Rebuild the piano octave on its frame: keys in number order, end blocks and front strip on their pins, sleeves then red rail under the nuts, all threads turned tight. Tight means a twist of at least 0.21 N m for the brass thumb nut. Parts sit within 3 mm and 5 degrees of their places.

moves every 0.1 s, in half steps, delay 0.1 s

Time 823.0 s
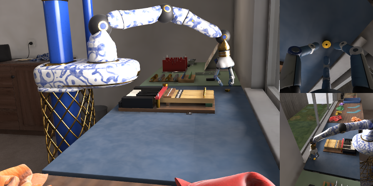C513 R614583629511599502597490476042t500471647i525514647m475515646e532487626

hold
hold
hold
hold
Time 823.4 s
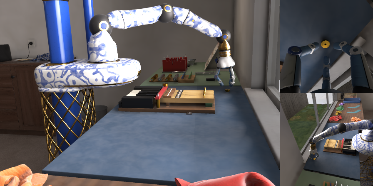C513 R614582629511599502597490476042t500471647i525514647m475515646e533487626

R498500501
R499514503
R497526503500498500500
R496530502
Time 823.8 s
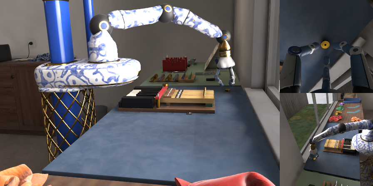C513 R614583629511599502597490476042t500471647i525514647m475515646e533488626

R498526501t500503500i498499500m502499500
R500524500t500508500i493496500m507496500
R500520500t500512500i490494500m510494500
R500510500t500511500i490494500m510494500
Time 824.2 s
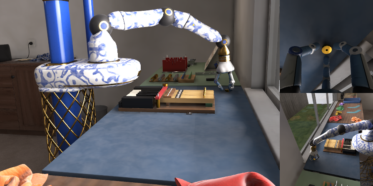C513 R613589629510599502597490477037t500474647i523513647m477514647e533492626

Rt500503499i495497498m504497498
Rt500506497i491495495m509495495
Rt500510494i485491491m515491491
R500504500t500511495m516492492
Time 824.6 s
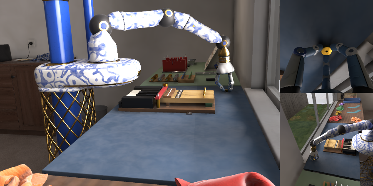C513 R613590629510599502597490477023t500481646i517510646m482510646e533492626

Rm515492492
Ri486493493
hold
R500500500
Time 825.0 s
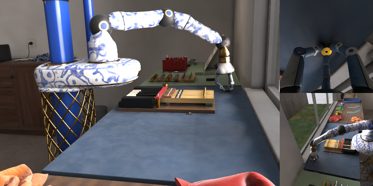C513 R613591629510599502597490477021t500482645i517509646m483510646e533493626

R500486500
R500466500
R500434500
R497410497500498500500
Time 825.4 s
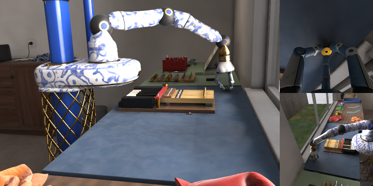C513 R613588629511599502597490477021t500482645i516509646m483509646e533490626

R484398487499488503500
R468400476497474503500
R446428460495456504500
R425460445493440505500e465406484
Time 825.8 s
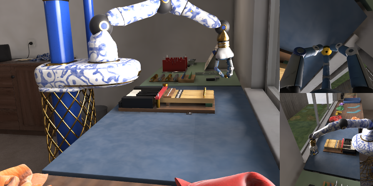C513 R610568627510599502598490485021t500482645i516509646m483509646e529473626

R412484435493428505500e465414473
R407494433494424507500e467424462
R405500429494422507500e469434452
R404500430494422507500
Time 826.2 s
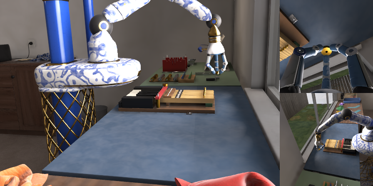C513 R593563614507600502594492533021t500482645i516509646m483509646e522454621

R404500430494422507500
R405500429497422508500
R405500429497422508500
R405500429499422507500
